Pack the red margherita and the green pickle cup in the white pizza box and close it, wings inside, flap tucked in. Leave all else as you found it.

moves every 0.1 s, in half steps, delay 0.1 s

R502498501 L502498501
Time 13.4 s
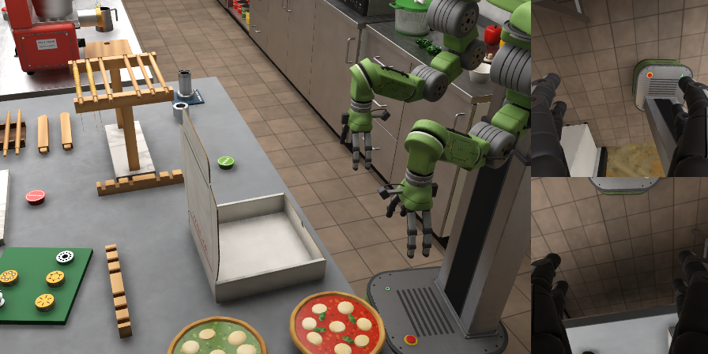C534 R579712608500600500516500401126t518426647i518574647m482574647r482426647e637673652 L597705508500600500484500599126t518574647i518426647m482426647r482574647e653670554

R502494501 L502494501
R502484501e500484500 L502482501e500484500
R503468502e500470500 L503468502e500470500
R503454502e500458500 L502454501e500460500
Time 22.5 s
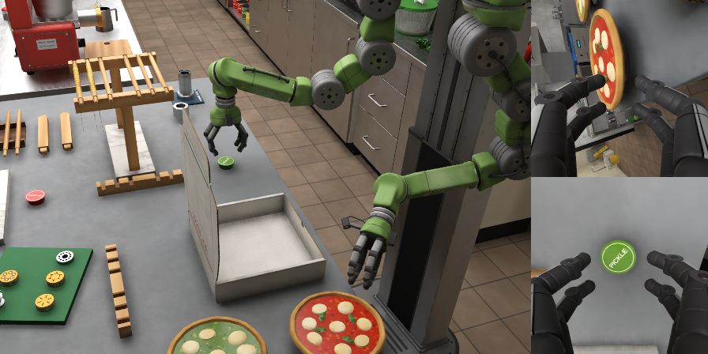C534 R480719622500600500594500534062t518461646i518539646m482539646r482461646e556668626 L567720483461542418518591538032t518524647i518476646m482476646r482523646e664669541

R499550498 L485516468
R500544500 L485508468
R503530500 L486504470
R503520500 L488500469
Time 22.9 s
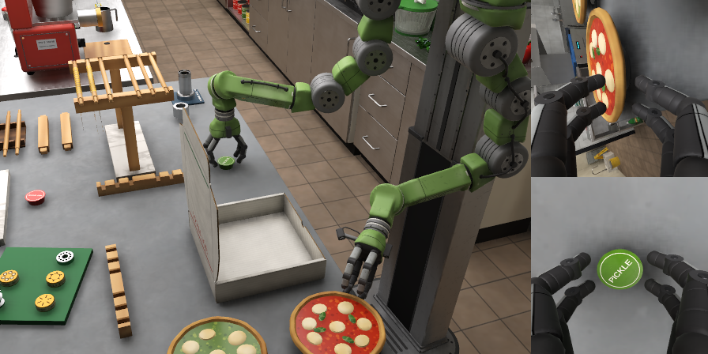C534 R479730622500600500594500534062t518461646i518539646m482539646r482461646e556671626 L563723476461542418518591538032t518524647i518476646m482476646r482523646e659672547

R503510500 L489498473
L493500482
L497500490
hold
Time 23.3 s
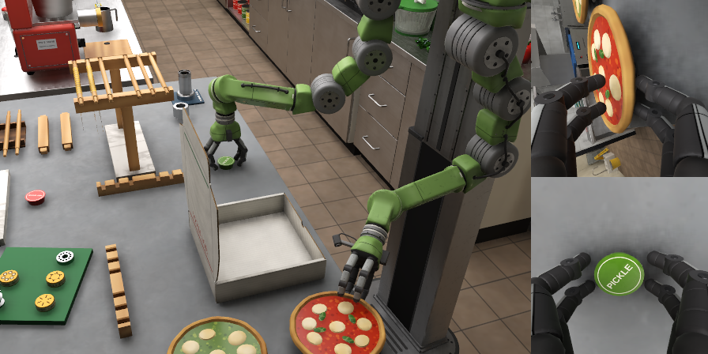C534 R479732622500600500594500534062t518461646i518539646m482539646r482461646e556671626 L561723471461542418518591538032t518524647i518476646m482476646r482524646e654673549

L503498500
hold
Ri500500501m500500501r500500501
Rt500506500i500494500m500494500r500506500 Lt500495500i500504500m500504500r500495500
Rt500512500i500488500m500488500r500512500
Rt500512500i500488500m500488500r500512500 Lt500499500i500504500m500504500r500499500
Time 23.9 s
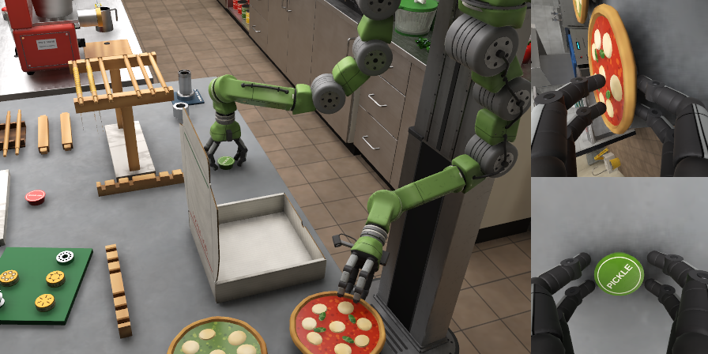C534 R479732622500600500594500534060t518462646i518538647m482538647r482462647e556671626 L561723471461542418518591538031t518523647i518477646m482477646r482523646e653674549

Lt500502500i500504500m500504500r500502500
Rt500504499i500494499m500494499r500506499 Li500504500m500504500
Rt500502500i500498500m500498500r500502500 Li500504500m500504500
Ri500497499m500496499r500503499 Li500504500m500504500
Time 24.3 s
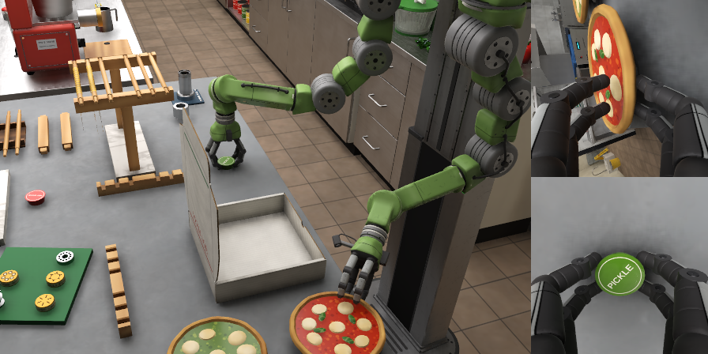C534 R479732622500600500594500534037t518473646i518526646m482527646r482474646e556671626 L561723471461542418518591538026t518523647i518482646m482482646r482523647e653674549

Rt500507498i500489497m500489497r500511497 Li500504500m500504500
Rt500513496i500482494m500482494r500518494 Li500504500m500504500
Rt500514496i500482494m500481494r500519494 Li500504500m500504500
Rt500512497 Li500504500m500504500
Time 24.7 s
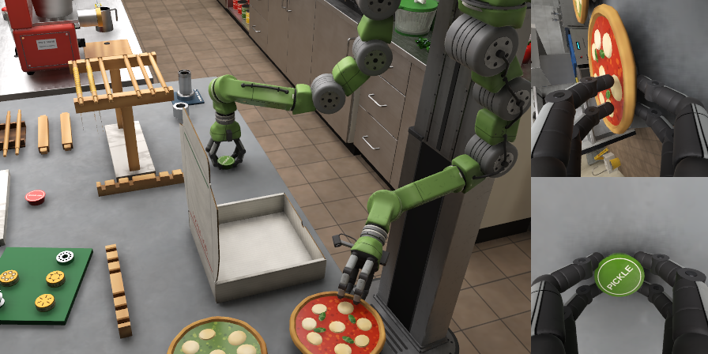C534 R479732622500600500594500534031t519476646i518523645m482524646r482476645e556671626 L561723471461542418518591538021t518524647i518487646m482487646r482524647e653674549

Rt500510497 Li500504500m500504500
Li500505500m500505500
Li500505500m500505500
Li500505500m500505500
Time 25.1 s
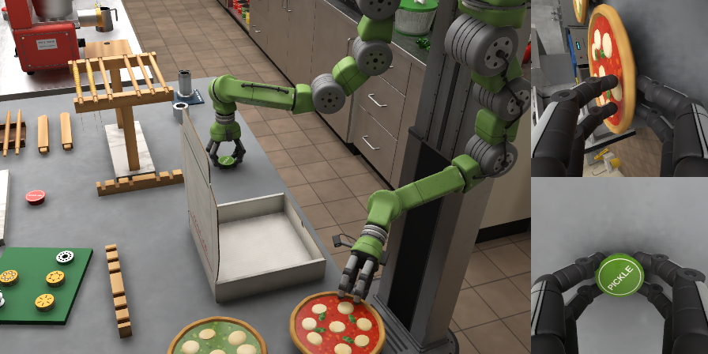C534 R479732622500600500594500534029t519478646i518522645m482523645r482478645e556671626 L561723471461542418518591538017t518524647i518491646m482491646r482524647e653674549

Lt500495499i500504498m500504498r500494499
Lt500489497i500511494m500511494r500486496
Lt500485494i500517490m500517490r500479492
R503496500 L503498500498500501500t500486495
R503490500 L503494500494500502500r500482493
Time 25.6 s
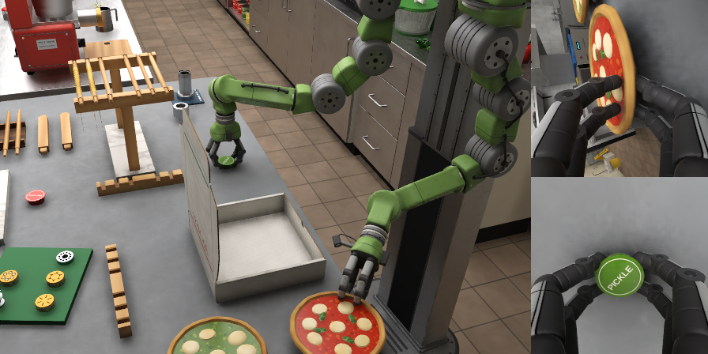C534 R479732622500600500594500534029t519478646i518522645m482523645r482478645e556671626 L561723471461542418518591538009t518520646i518495645m482495645r482520646e653674549

R503482500 L503492500488500504500t500489496i500516491m500516491r500483494
R503474500 L504488502483498508500
R501464502 L504486502479498512500
R501454502 L501484502476500512500
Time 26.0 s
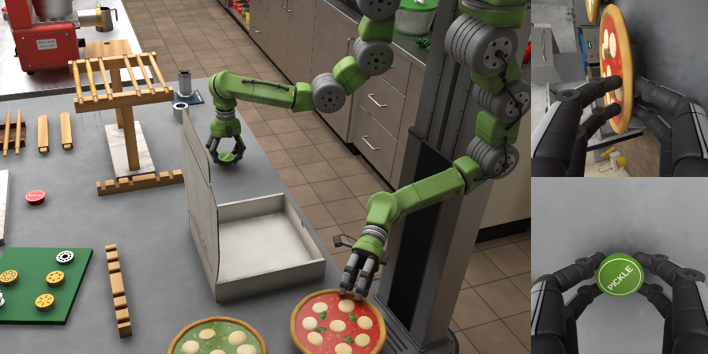C534 R479727622500600500594500534029t519478646i518522645m482523645r482478645e556671626 L561721471460532414514595528008t518518645i518495645m482495645r482518645e654674548

R503446500 L501482502474500513500
R503444500 L501480502473500514500t500491497i500517491m500517491r500486496
R503454500i500485496m500483495r500515496 L503476500474500513500
R501466502 L503472500474500513500
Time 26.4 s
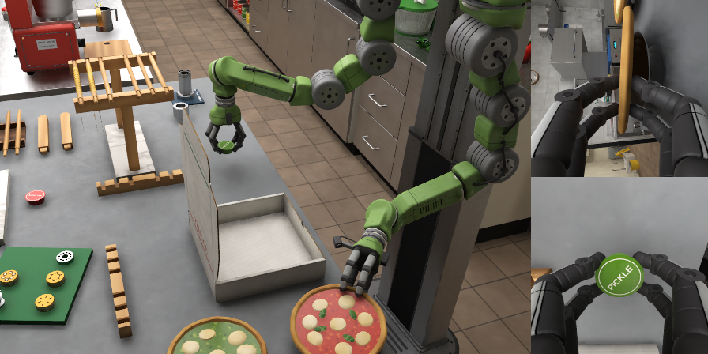C534 R479716622499600500594501534029t519478646i518522645m482523645r482478645e556668626 L561717471457511410504599510007t518517644i518495646m482494646r482517644e654676546

R501480502 L501474502478500510500i500518490m500519489r500488497
L501480502482500507500
R503498500t499509497i500486496m500485495 L501486502487500506500t500494498i500520488m500520488r500490497
Rt499508497i500487496r500514496 L503492500
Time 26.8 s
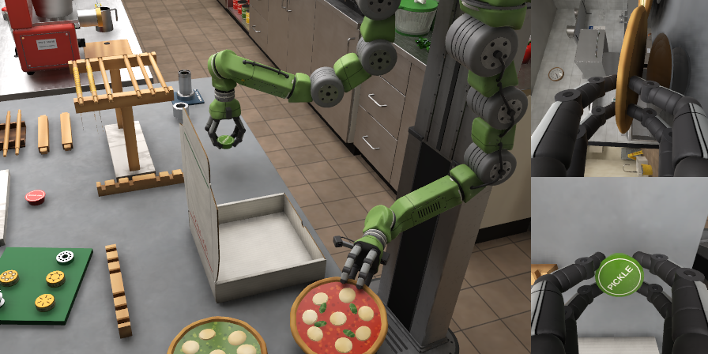C534 R479713622500600500594500534029t519478646i518522645m482523646r482477646e555666626 L561712471457495410498600495006t518516644i518494646m482494646r482516644e652677546

Rm500486495
Ri500488496r500513496
Rt500509497i500486496m500485495r500515495
R503498497m500484495 L498494507
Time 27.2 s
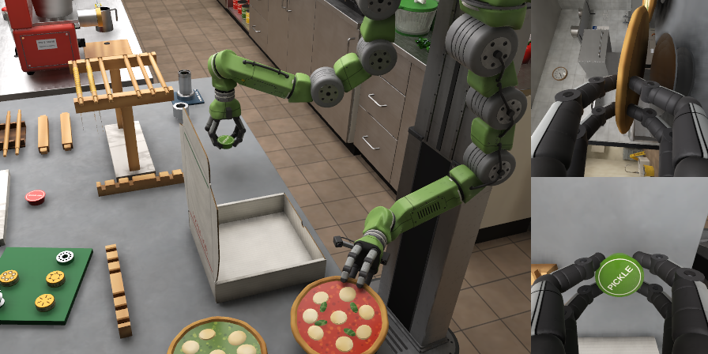C534 R479713622500600500594500534029t518477645i518522645m482523646r482477646e555666626 L561711471457493410497600494006t518516644i518494646m482494646r482515643e652677546

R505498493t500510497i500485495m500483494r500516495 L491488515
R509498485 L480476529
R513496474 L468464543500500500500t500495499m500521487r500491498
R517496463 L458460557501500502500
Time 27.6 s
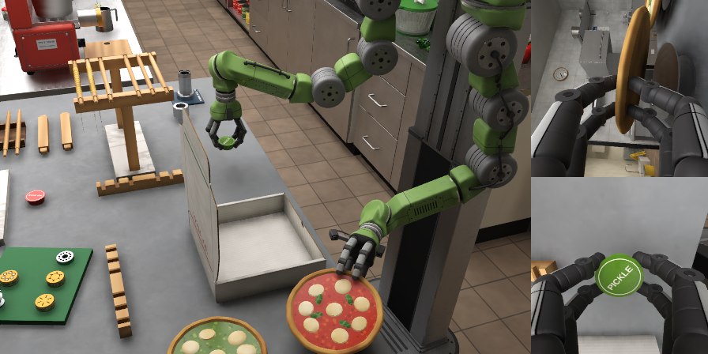C534 R480713620500600500594500534029t518477645i518522645m482523646r482477646e555666625 L557708475457494410498600494006t518516644i518494646m482494646r482515643e652677543

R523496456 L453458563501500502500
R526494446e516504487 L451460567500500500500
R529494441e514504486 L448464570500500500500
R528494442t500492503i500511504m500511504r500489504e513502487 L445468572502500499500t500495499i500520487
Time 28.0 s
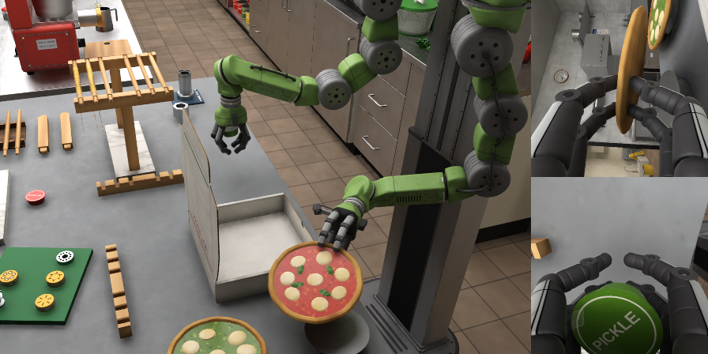C534 R485712609500600500594500534008t518486643i518510642m482510641r482490642e559666623 L547700489457496410498600496006t518516644i518495646m482495646r482516643e647678535

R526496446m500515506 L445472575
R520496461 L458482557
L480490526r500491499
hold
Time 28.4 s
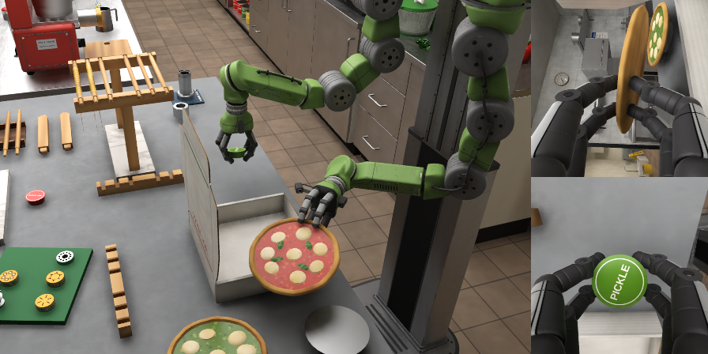C534 R490711599500600500594500534030t518477646i518523646m482522646r482478646e562667621 L537695503457497410499600497006t518517644i518495646m482495646r482516644e635680534

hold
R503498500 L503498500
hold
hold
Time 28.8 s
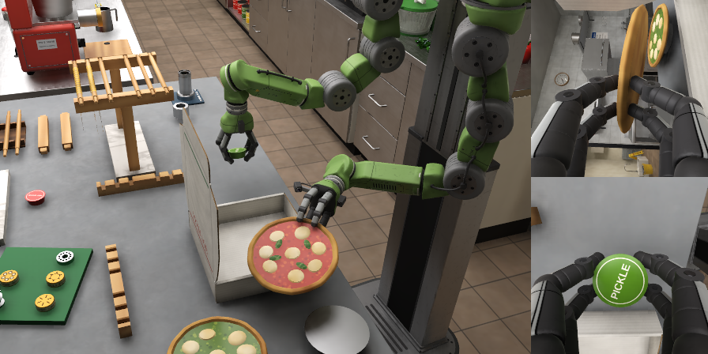C534 R490711599500600500594500534031t518476646i518523646m482523646r482477647e562666621 L536695503457497410499600497006t518517644i518495645m482495646r482517644e634680535

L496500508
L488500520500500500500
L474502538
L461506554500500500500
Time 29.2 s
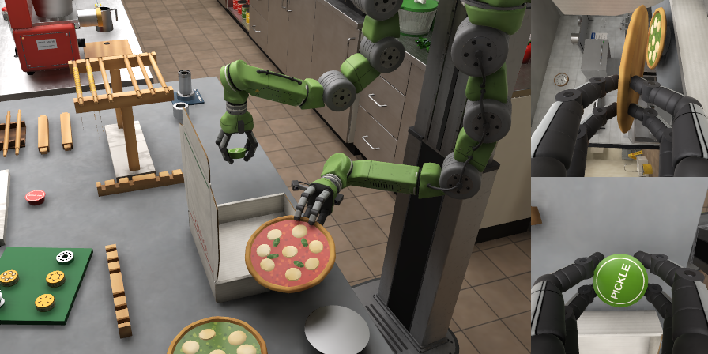C534 R490711599500600500594500534031t518476646i518523646m482523646r482477647e561666621 L534696506457498410499600498006t518517644i518495645m482495646r482517644e632680535

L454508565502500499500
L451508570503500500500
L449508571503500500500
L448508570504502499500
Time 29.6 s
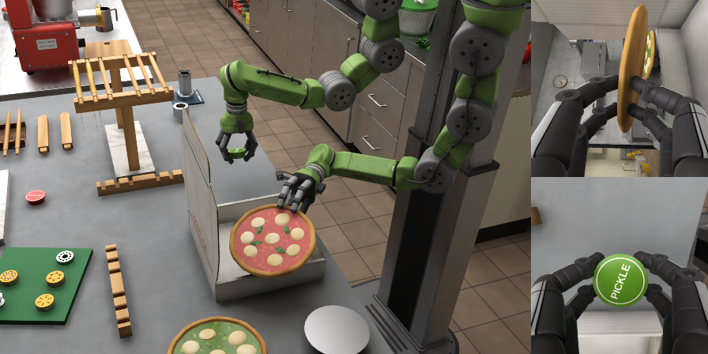C534 R490711599500600500594500534031t518476646i518523646m482523646r482477647e561666621 L524698520457499409500600499006t518517644i518496645m482495646r482517645e619681541

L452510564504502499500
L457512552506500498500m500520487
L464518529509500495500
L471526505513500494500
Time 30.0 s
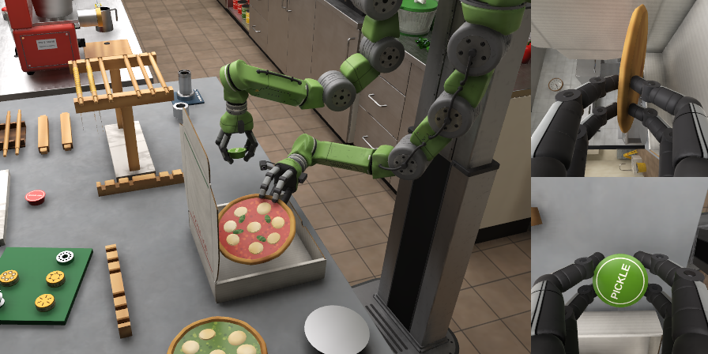C534 R490711599500600500594500534031t518476646i518523646m482523646r482477647e562666621 L513701533457504410501600504006t518517644i518496645m482496645r482517645e605678550

L480530488517502492500
L488530479517502492500
L495528481513500494500
L500522487510500497500
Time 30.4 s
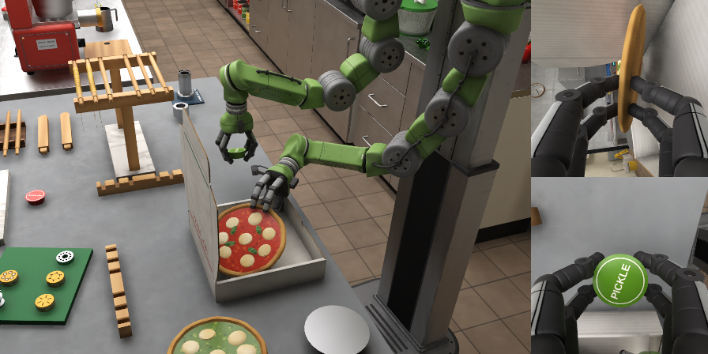C534 R490711599500600500594500534031t518476646i518523646m482523646r482477647e562666621 L508708530458517411507598516006t518518645i518496645m482496645r482518645e601677551

L503518497511500494500
L504514502513500494500
L504510505515500493500
L505508503517500492500
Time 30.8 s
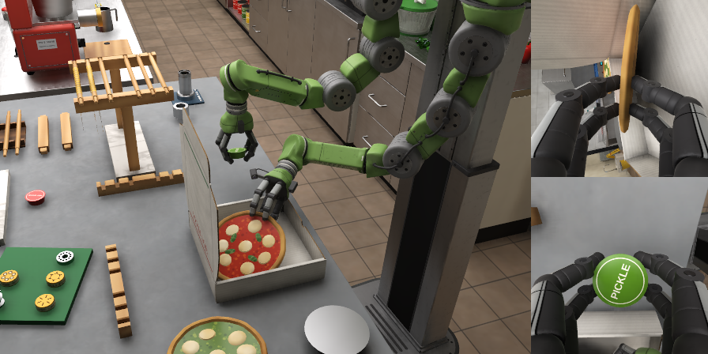C534 R490711599500600500594500534031t518476646i518523646m482523646r482477647e562666621 L508713530459528413512596525006t518518645i518497645m482497645r482518645e601677551

L504502502513500494500
L504502502507500497500t500492498i500517490m500518489r500487496
hold
hold
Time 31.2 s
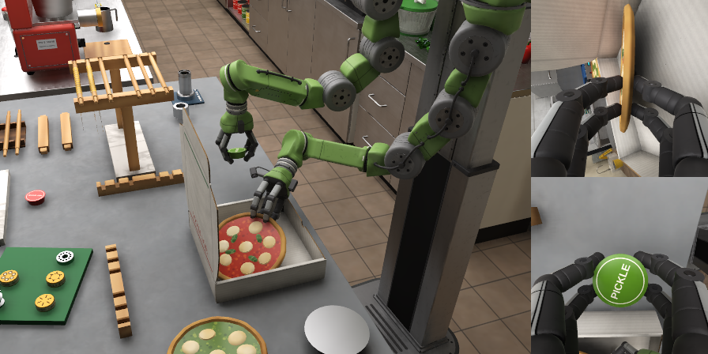C534 R490711599500600500594500534031t518476646i518523646m482523646r482477647e562666621 L509715531460537416516593533006t518519645i518498644m482498644r482519646e601677550

hold
L503504500507500497500t500495499i500508496m500509495r500493498
L504510499515500493500t500499500i500501500m500500501r500499500
L504514499519500492500t500501500i500499500m500499500r500501500
L503518500522500490500t500501500i500498500m500498500r500501500
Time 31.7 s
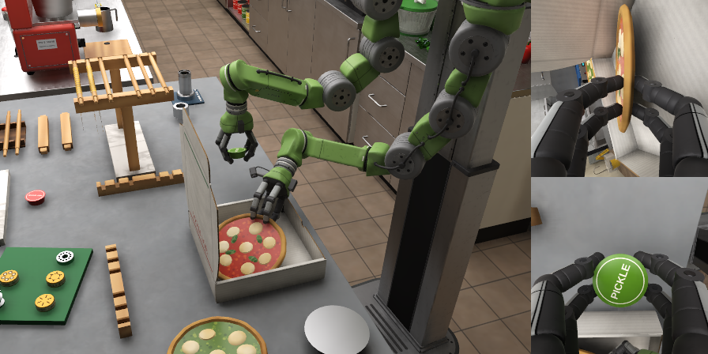C534 R490711599500600500594500534031t518476646i518523646m482523646r482477647e562666621 L509716531461543418519590538007t518520646i518498644m482497644r482520646e602677549

L503520497526500487500t500502499i500498499m500498499r500501499
L500518497530500486500t500502500i500497500m500497500r500501500
L499516496530500486500t500509500i500484502m500485502r500508500
L500514497530500486500t500512500i500478502m500478502r500511500
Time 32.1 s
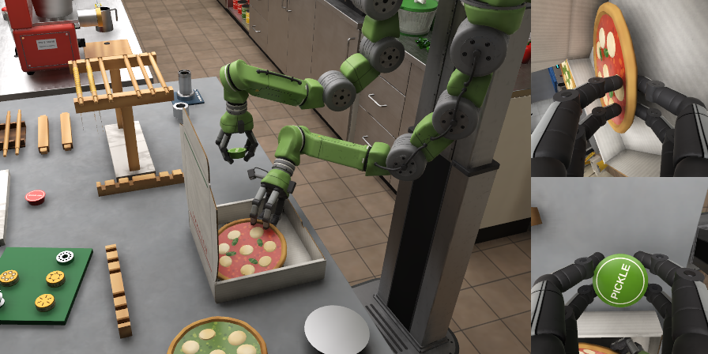C534 R490711599500600500594500534031t518476646i518523646m482523646r482477647e562666621 L509721531466561428526579555013t518524646i518495644m482495644r482523646e602677547

L503514497530500486500t500513500i500480502m500480502r500511500
L503512500530500486500t500509500m500487501r500508499
L509506511527500489500t500502500i500501500m500502500r500501499
L513492523522500490500t500492499i500511498m500512498r500489498
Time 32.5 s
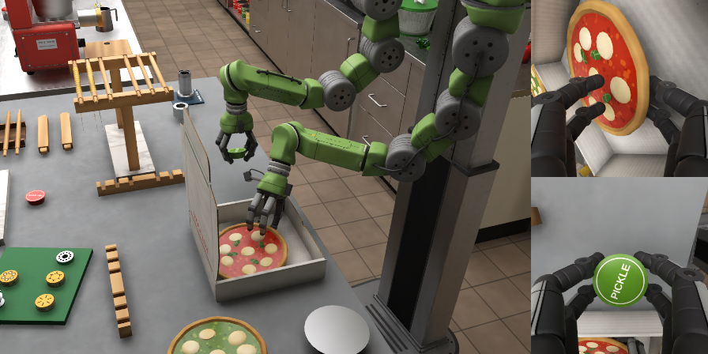C534 R490711599500600500594500534031t518476646i518523646m482523646r482477647e562666621 L509725531473579444534562571048t518538646i518474646m482474647r482536647e600676545

L514460524513500494500t500485498i500518495m500519495r500480497
L513430520t500483497i500515494m500514494r500476495
L511418514t500498501i500488502m500487502r500502502
L506420511497500500500r500509503
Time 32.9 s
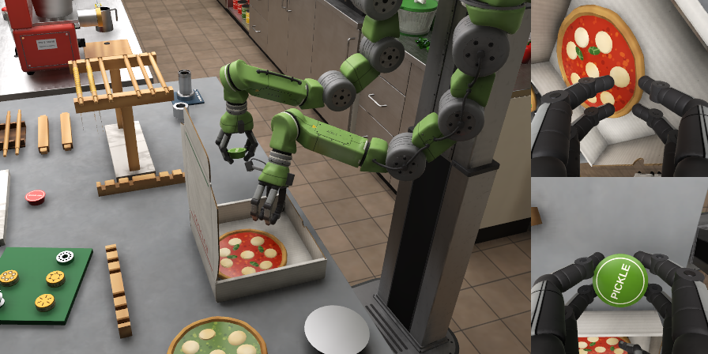C534 R490711599500600500594500534031t518476646i518523646m482523646r482477647e562666621 L511718536477585453537552577021t518525645i518489642m482489643r482520644e600674545

L504450505
hold
hold
hold
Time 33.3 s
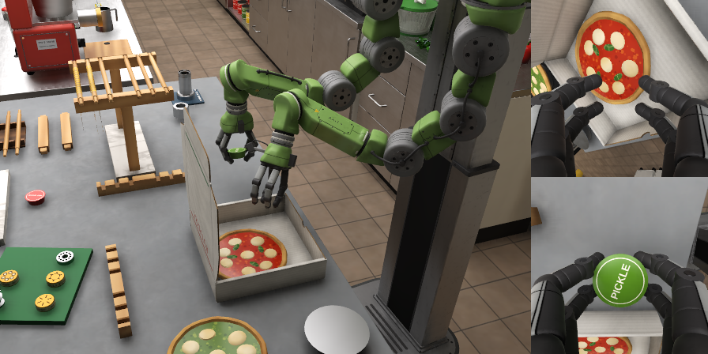C534 R490711599500600500594500534031t518476646i518523646m482523646r482477647e562666621 L512707538477585452537553576040t518529646i518472646m482472647r482528647e598672546

L503486497t500498500i500503500m500503500r500497500
R504498499 L503470495499506496500m500504499r500496499
R507498492 L500458484500520484500t500493499i500510498m500511498r500490498
R510496484 L497452474499532473500t500499500i500501500m500502500r500499500
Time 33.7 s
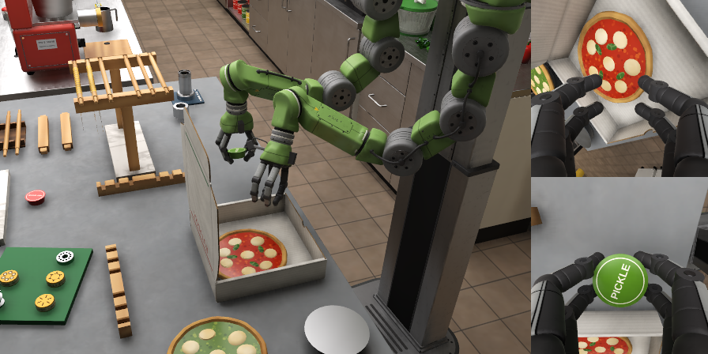C534 R490711599500600500594500534031t518476646i518523646m482523646r482477647e562666621 L512704537477585452539553576038t518527646i518473646m482473647r482527646e598672546

R515496470 L496452463500546464500t500494498i500508498m500508498r500492498
R520496458 L494458454502558458500t500501501i500497501m500496501r500503501
R526496449 L494460451502562458500
R531496439 L495462453503564459500
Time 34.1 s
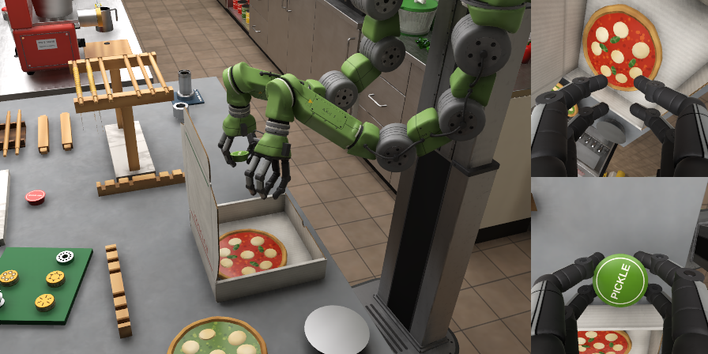C534 R492711593500600500594500534031t518476646i518523646m482523646r482477647e563666620 L511694530485590459574538556027t518523645i518479645m482480645r482521645e591667544

R533496435 L495460453506568462500t500501500
R533494435 L495460453508568465500
R533494435 L494462454509568467500
R531496437 L495462455512570470500
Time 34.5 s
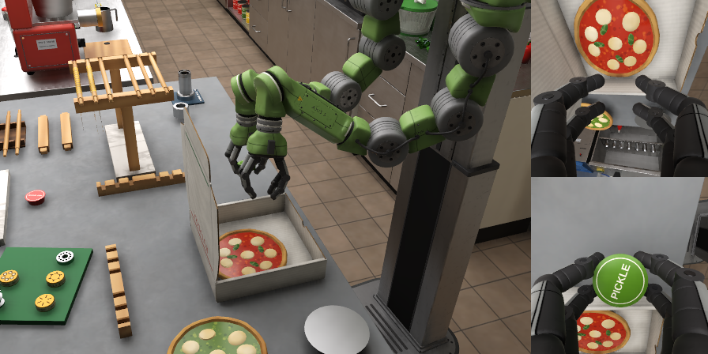C534 R499710580500600500594500534031t518476646i518523646m482523646r482477647e564665617 L509686520493595469599511512034t518525647i518475646m482475647r482525646e583660539

R530496438 L497460454513572474500
R531496439500502500500 L497462454512574477500
R532494438 L497462454513574482500
R531494437 L497462454513574484500
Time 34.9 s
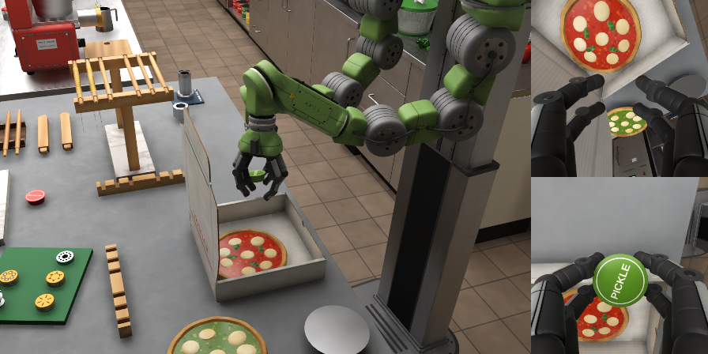C534 R505709566500600501594500533031t518476646i518523646m482523646r482477647e564664612 L508678510499598480590492458034t518525647i518475646m482475647r482525646e578648532

R528498442 L495462455513574487500
R526506449 L495462458514572489500
R520518461 L496464460514572492500
R513530474 L496464457513574494500
